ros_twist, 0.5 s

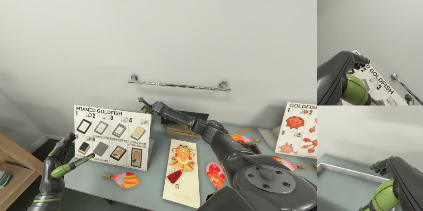R 654 -197 97, 33 51 -79, 84 -55 0, 96, tips 15 -11 123, 21 104 125, 4 106 125, -12 106 122, -27 103 103. L 424 107 255, 47 -88 10, -83 -48 -29, 96, tips 15 12 123, 21 -106 124, 4 -106 125, -13 -107 122, -28 -104 102. Base. Camera 99 -41 603, 70 -37 -60, -47 -88 0

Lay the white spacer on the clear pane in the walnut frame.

right_twist: {linear: {x: -0.012, y: 0.007, z: -0.018}, angular: {x: 0.00, y: 0.00, z: 0.00}}
right_gripper: {position: 0.096}
right_thumb: {thumb_x: 0.000, thumb_y: 0.000, thumb_z: 0.000}
right_index: {index_x: 0.000, index_y: 0.000, index_z: 0.000}
right_middle: {middle_x: 0.000, middle_y: 0.000, middle_z: 0.000}
right_ring: {ring_x: 0.000, ring_y: 0.000, ring_z: 0.000}
right_little: {little_x: 0.000, little_y: 0.000, little_z: 0.000}
left_twist: {linear: {x: -0.001, y: 0.000, z: 0.000}, angular: {x: 0.00, y: 0.00, z: 0.00}}
left_gripper: {position: 0.096}
left_thumb: {thumb_x: 0.000, thumb_y: 0.000, thumb_z: 0.000}
left_index: {index_x: 0.000, index_y: 0.000, index_z: 0.000}
left_middle: {middle_x: 0.000, middle_y: 0.000, middle_z: 0.000}
left_ring: {ring_x: 0.000, ring_y: 0.000, ring_z: 0.000}
left_little: {little_x: 0.000, little_y: 0.000, little_z: 0.000}
cmd_vel: {linear: {x: 0.000, y: 0.000}, angular: {z: 0.000}}
